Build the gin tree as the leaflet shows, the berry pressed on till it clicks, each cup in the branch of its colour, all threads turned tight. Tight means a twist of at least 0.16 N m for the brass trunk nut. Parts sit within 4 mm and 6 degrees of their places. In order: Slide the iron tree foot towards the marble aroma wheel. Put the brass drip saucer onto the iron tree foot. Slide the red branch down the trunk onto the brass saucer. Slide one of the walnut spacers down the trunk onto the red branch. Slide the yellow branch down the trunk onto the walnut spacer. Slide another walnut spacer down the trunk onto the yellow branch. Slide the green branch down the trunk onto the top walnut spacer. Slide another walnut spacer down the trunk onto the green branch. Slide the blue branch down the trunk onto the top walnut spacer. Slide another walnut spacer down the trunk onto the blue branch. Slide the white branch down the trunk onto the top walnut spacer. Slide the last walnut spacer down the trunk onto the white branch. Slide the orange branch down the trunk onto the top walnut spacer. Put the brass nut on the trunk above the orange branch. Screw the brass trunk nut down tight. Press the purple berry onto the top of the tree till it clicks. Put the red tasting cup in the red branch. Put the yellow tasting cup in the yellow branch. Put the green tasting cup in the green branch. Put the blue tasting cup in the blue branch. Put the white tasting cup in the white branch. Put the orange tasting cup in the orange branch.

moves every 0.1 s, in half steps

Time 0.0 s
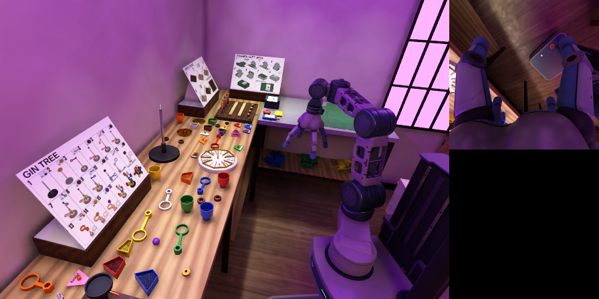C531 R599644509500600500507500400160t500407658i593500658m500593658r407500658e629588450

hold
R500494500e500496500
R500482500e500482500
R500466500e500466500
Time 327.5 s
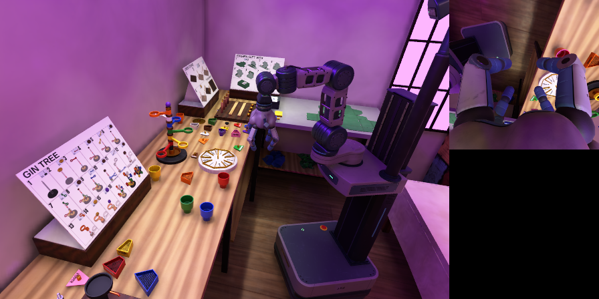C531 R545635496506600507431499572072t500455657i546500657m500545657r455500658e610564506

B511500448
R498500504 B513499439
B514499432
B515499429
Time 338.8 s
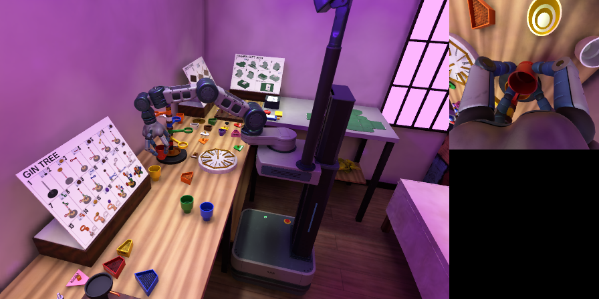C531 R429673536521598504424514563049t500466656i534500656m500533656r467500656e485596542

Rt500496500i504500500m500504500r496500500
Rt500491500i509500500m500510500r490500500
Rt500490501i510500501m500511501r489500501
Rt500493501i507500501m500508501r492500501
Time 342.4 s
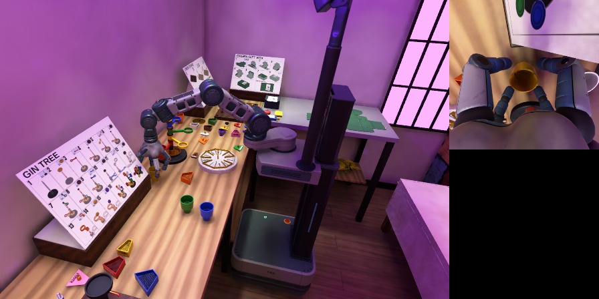C531 R425685509500600500456500590071t500454657i545500657m500545658r455500658e490593525

hold
hold
Rt500505500i494500500m500494500r506500500
Rt500502500i496500499m500496499r504500499
Rt500510498i484500496m500484496r516500496
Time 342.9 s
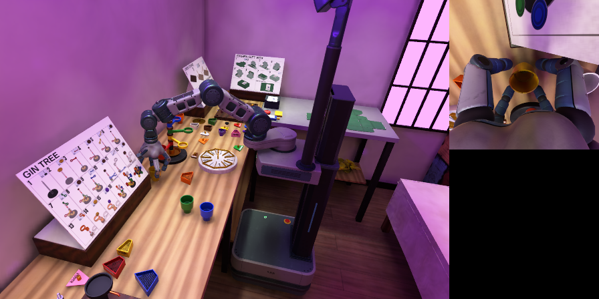C531 R425686509500600500456500590065t500457657i542500657m500542657r458500657e490593525

Rt500504500i495500500m500495500r505500500
Rt500504501m500497501r503500501
Rt500502502i504500502m500504502r496500502
Rt500504501
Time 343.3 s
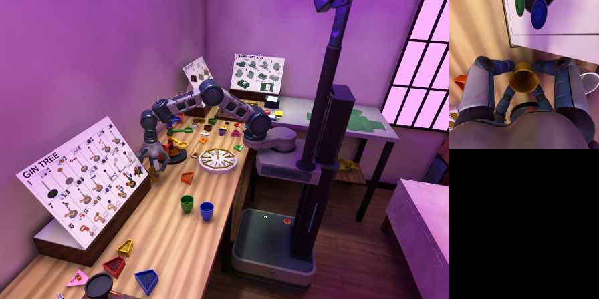C531 R425686509500600500456500590055t500463658i537500657m500537657r462500657e490593525

Rt500509497i485500496m500485496r515500496
Rt500518492i470500488m500470488r530500488
Rt500518492i470500487m500469487r531500487
Rt500510496i482500493m500480492r519500493
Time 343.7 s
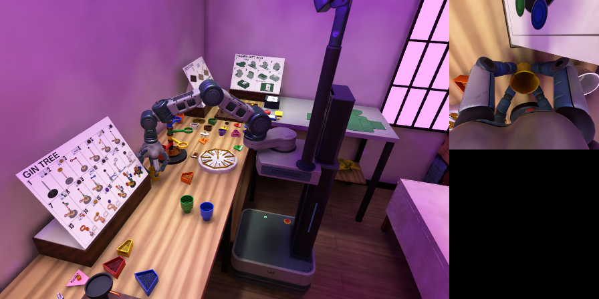C531 R425686509500600500456500590048t500467656i533500657m500535657r466500657e490593525

R500488500t500506498i487500496m500485495r514500496
R502474501r513500496
R506452502m500484495r514500495
R513430505t500507498i486500495
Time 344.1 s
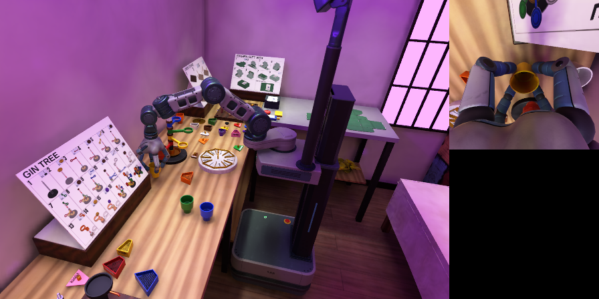C531 R426679510500600500456500590049t500467656i534500657m500535657r466500657e492591525

R533416514
R554412520
R568410524
R569412526t500506498i487500496m500485495r513500496
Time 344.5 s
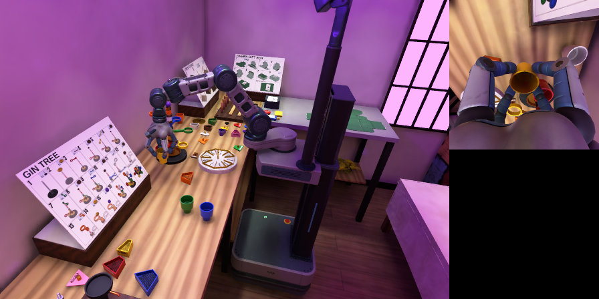C531 R436662513499600500456500590049t500467656i534500657m500535658r466500657e504578528

R560416538
R547426554i488500496m500486495
R537458578
R532494595
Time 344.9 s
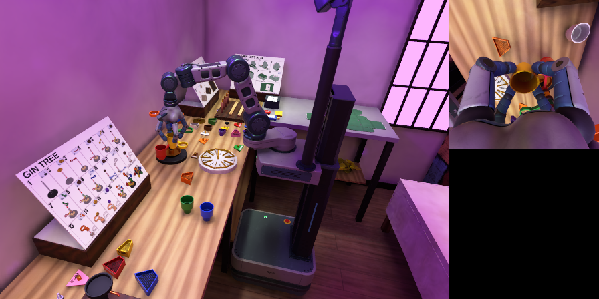C531 R447648527499600500456500590049t500467656i534500657m500535657r465500657e517569535

R533514598r512499496
R538518587
R532514563
R520510541
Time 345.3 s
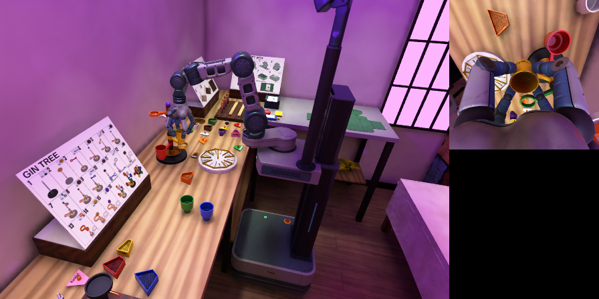C531 R454652543500600499456500590049t500467656i534500657m500535657r465500657e523566542

R509504519
hold
hold
hold
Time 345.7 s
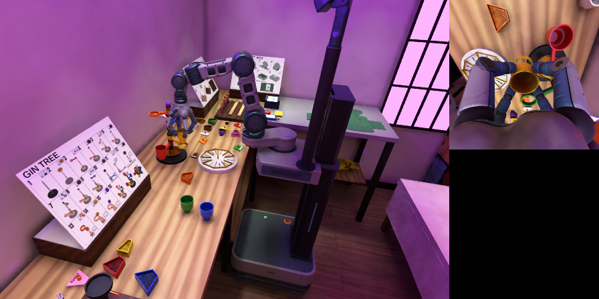C531 R455652545500600500456500590049t500467656i534500657m500535657r465500657e524566543

R500510500
R501520503
R499530502t500505499i488499496r513499496
R500534500
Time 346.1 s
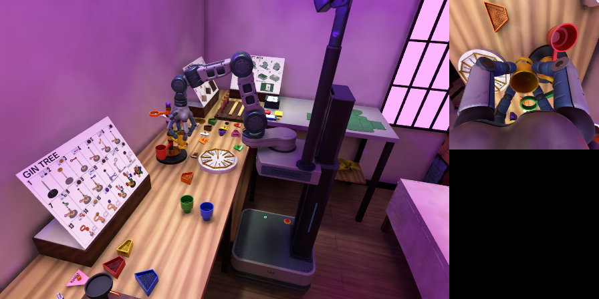C531 R455657545500600500456500590050t500466657i534500657m500535657r465500657e523566543

R500534500i488499496r513499496
R500528500i489499496r512499496
R502520501t500504498i490499496m500487495r511499496
R502512501t500504499i490499497m500488496r510499497
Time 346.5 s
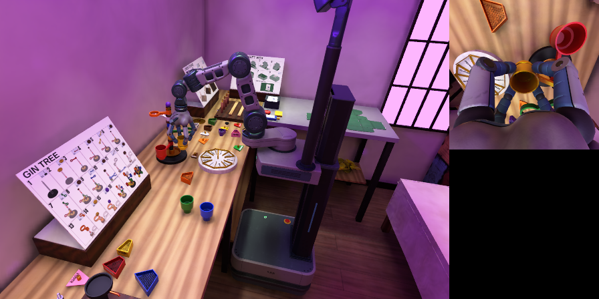C531 R455662545500600500456500590050t500466657i534500657m500535657r465500657e520567543

R500506500i491499497r510498497
Rt500505499i488498496m500486495r512498496
Ri488498496r513498496
Ri489498496m500487495r512498496
Ri490498497m500488496r511498497
Rt500502499i495499498m500494498r506499498
Rt500499500i499500500m500500501r501500500
